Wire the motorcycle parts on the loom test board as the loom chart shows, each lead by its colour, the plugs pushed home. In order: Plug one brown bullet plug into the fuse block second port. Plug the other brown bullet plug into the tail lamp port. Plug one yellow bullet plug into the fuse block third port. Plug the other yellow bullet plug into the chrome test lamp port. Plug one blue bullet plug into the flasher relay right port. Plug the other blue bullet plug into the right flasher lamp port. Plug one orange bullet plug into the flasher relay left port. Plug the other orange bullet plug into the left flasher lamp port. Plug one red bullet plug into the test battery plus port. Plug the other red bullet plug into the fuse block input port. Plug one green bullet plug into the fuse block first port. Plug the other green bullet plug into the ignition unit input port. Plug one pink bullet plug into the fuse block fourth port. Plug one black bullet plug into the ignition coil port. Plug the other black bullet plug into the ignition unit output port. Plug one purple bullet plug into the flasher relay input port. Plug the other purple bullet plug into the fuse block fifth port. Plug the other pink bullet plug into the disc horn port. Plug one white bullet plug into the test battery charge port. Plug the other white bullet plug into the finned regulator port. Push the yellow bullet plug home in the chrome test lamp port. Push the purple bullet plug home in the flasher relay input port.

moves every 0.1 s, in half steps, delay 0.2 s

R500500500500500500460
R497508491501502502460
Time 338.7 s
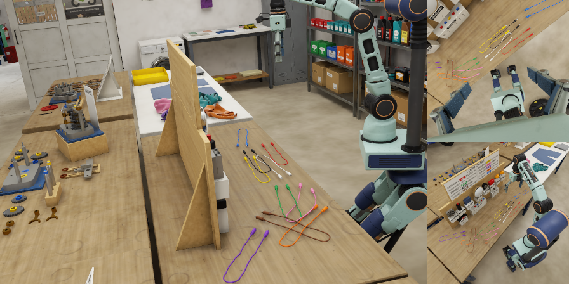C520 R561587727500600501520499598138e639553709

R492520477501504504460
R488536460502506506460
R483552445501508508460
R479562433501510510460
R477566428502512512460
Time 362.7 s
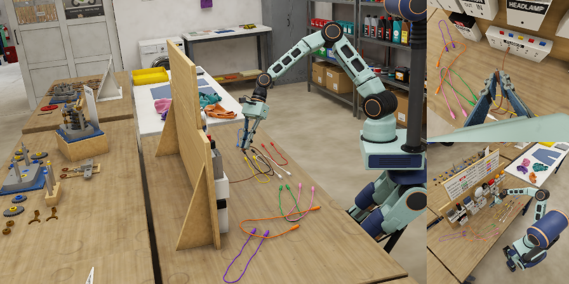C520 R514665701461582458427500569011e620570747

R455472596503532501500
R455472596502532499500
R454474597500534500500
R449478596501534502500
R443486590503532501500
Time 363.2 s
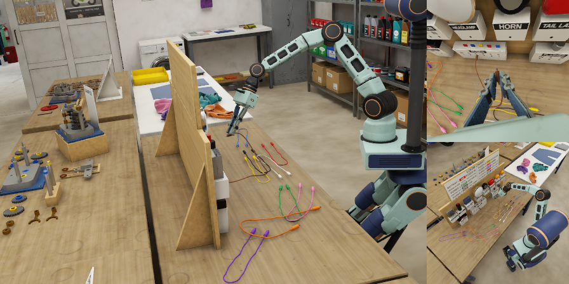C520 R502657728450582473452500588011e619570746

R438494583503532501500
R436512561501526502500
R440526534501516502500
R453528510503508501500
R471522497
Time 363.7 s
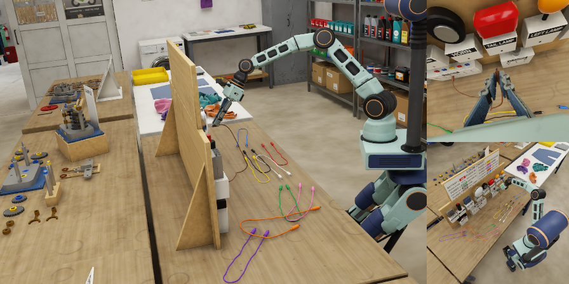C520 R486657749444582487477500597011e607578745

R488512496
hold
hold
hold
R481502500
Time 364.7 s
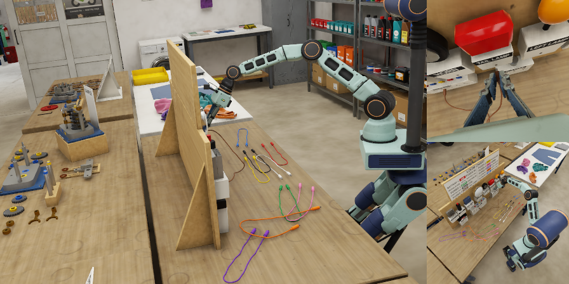C520 R474661750445583489480499598011e598586744

R482500498
R482498496
R477498495
R475498494
hold
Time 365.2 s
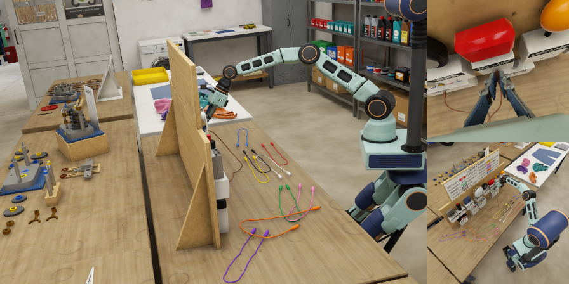C520 R471661749446584489479499598011e594590742

R483498495
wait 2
R481498494
R479496495
R477496495
hold
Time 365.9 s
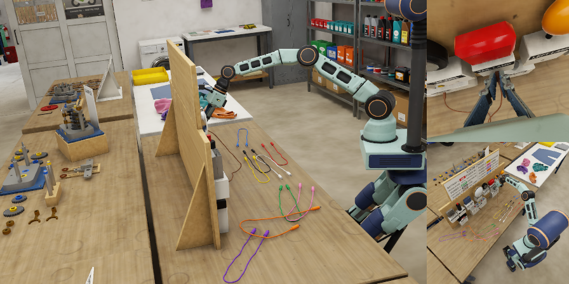C520 R470661749447584489479499598011e592591742

hold
R492498496
R502500499
R504500499
R504498499
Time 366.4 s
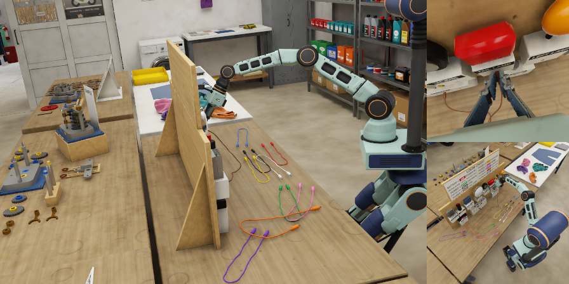C520 R470661749446583490480499598011e594589742

hold
hold
R504498499500498500517
hold
hold
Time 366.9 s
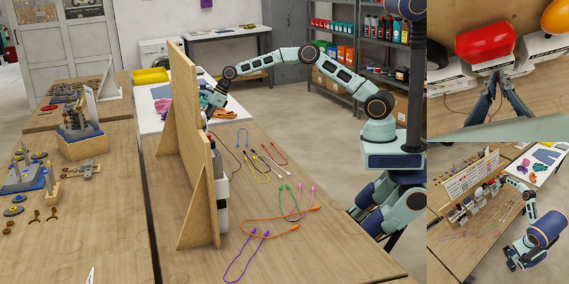C520 R470661749444582489479499598011e595589743

R500500500
hold
hold
R507494502
R521482505
R536474506500506500500
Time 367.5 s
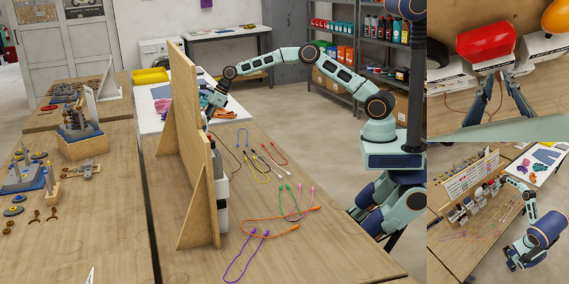C520 R471661749444582489479499598028e595588743

R548478509500518500500
R549490508500528500500
R548502509499534498500
R544512506499536498500
R542518506500536500500
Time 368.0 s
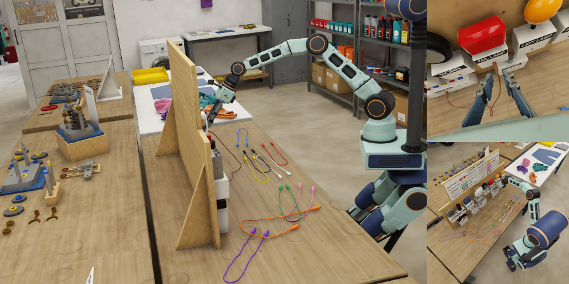C520 R482656751443582498494499600028e606575737

R541520507500536500500
R538524506499536498500
R534526505501536497500
R534528507502536499500
R534526505500536500500
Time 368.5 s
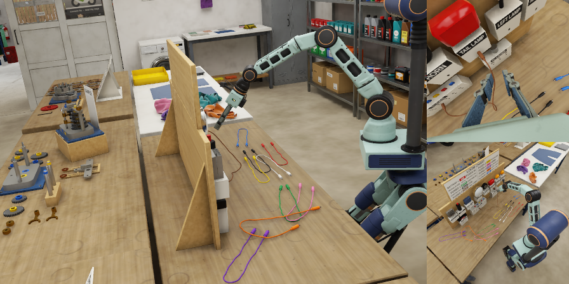C520 R493662753445582516528500596028e609568723

R534528507499536498500
R532530506501536497500
R532532506502538499500
R532530506500538500500
R530530506500536500500
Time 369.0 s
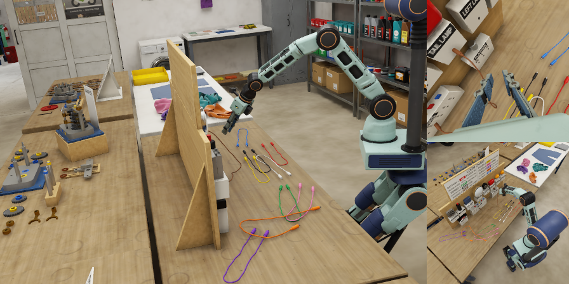C520 R502669755454582534559500581028e606568707

R530532506502536499500
R530532506502536499500
R530532506500536500500
R530532506500536500500
R527532505502536499500
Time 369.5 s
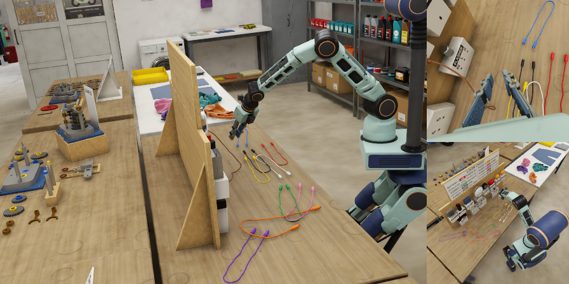C520 R510678757468582548583500556028e601573695

R525532506501536497500e472530480
R524532507499534498500
R522532507500528500500
R514530504500520500500
R508528504500512500500
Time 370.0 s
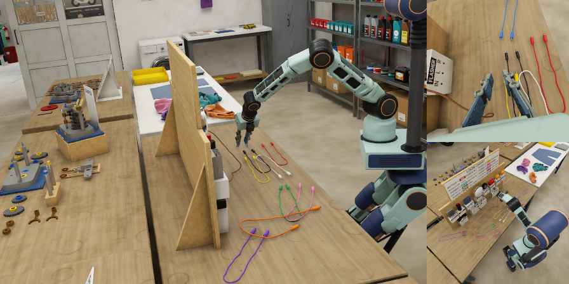C520 R517687759486582556597499526028e594581690

R505520502
R502510499
R500502500500500500500
hold
hold
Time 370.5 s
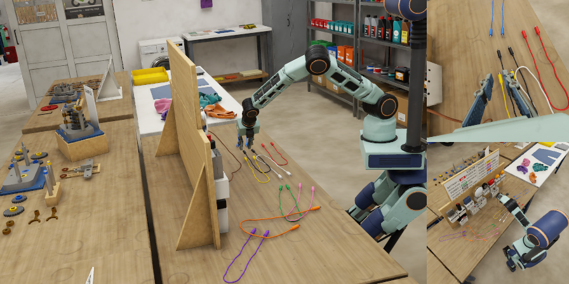C520 R519692759490582557598499518028e591584689

R500518500500502500500
R499536503
R499548503500504500500
R501548502500504500500
R500544500
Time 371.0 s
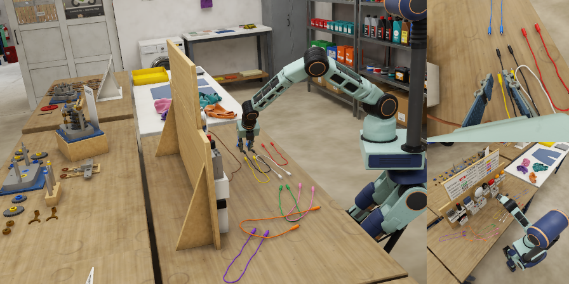C520 R519697759491582557599499517028e588589688

R500534500
R500522500
R500514500
R500508500
R500508500500500500472
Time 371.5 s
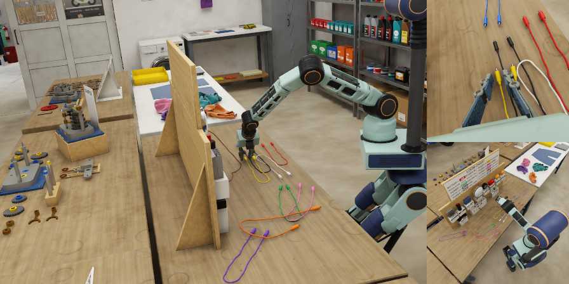C520 R519706760492582557599499515028e585594687

hold
hold
hold
hold
hold
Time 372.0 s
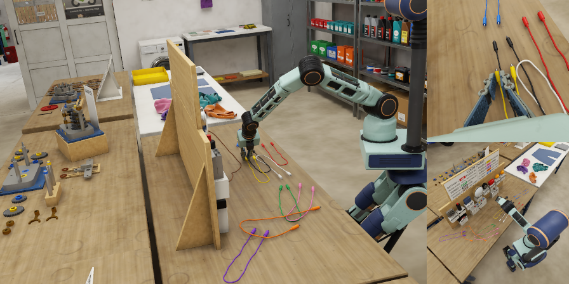C520 R519706760493581558599498515011e585594687

hold
hold
Re500496513
Re502488529
R497506499e503484539
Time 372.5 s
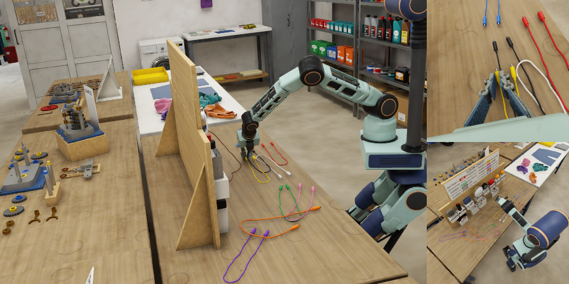C520 R519706760492581558599498515010e585594688

Re503482545
Re503484550
Re503486550
R497502499e504488547
R497484499e511480532
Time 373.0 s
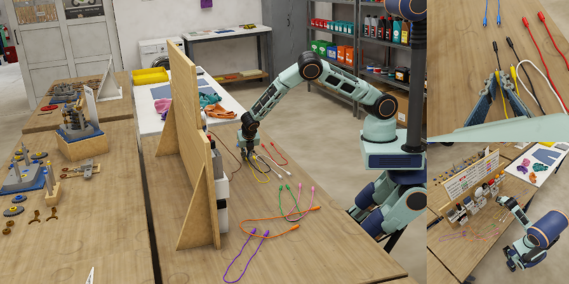C520 R519706760492581558599499515010e586589699

R499462496498496501500e522470514
R505430490503488501500e540450499
R509412482504480501500
R511402471507476502500
R514402461507474502500
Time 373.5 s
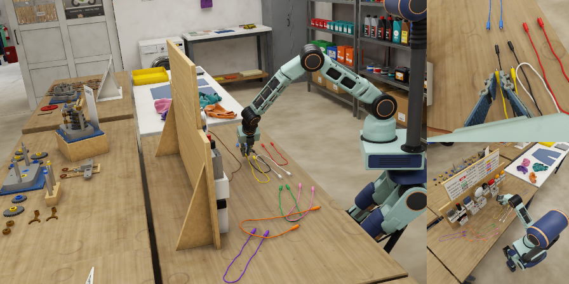C520 R520695758487581558598500522010e594578703

R515402452509472501500
R517406452509472501500
R516408448507472502500
R516408448507472502500
R516406448508470504500
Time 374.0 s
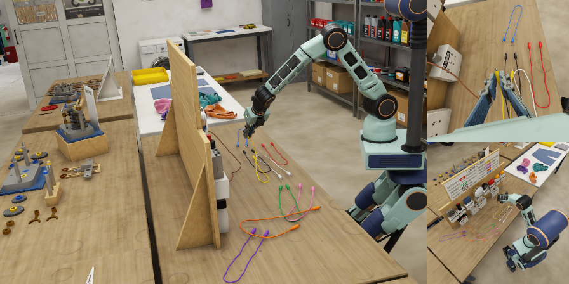C520 R524669746470576558588500547010e617561699

R515406452506470504500
R512400462506472504500
R506398470506472504500
R502396482506472504500
R499392492504470505500
